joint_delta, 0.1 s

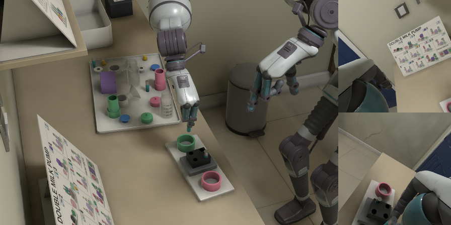R joints 121 40 -99 103 101 -48 -14, 707 -3 153, -1 -1 -100, 30 95 -1, 0, tips 21 46 153, 24 74 154, 9 56 78. L joints 99 56 -34 120 69 -108 46, 645 295 415, 0 0 -100, -100 0 0, 83, tips 22 14 152, 22 -126 154, 8 -54 93. Torso joints 441. Base. Camera 1371 1058 1213, -38 -67 -64, -87 50 -1

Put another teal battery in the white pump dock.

R495441501458493505503501t502512496i502488496m500499501 L506498502499502497500501t500500500i500496498m500500500 T496 B500500500
